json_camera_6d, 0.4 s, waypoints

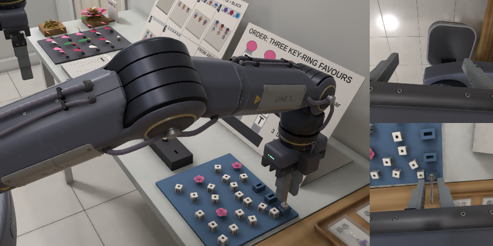R 195 130 794, 0 83 56, 85 -29 44, 20. L -342 -130 879, -1 83 56, 42 51 -75, 110. Base. Camera 615, 0 -83 -56
{"right": {"position": [0.195, 0.130, 0.794], "rotation": [-0.524, -0.479, 0.704, 0.851, -0.290, 0.437], "gripper": 0.020}, "left": {"position": [-0.342, -0.130, 0.879], "rotation": [0.906, -0.233, 0.354, 0.424, 0.507, -0.750], "gripper": 0.110}, "base": [0.000, 0.000, 0.000]}

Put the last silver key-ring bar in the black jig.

{"right": {"position": [0.195, 0.130, 0.794], "rotation": [-0.524, -0.479, 0.704, 0.852, -0.291, 0.436], "gripper": 0.000}, "left": {"position": [-0.342, -0.130, 0.879], "rotation": [0.906, -0.233, 0.354, 0.424, 0.508, -0.750], "gripper": 0.110}, "base": [0.000, 0.000, 0.000]}
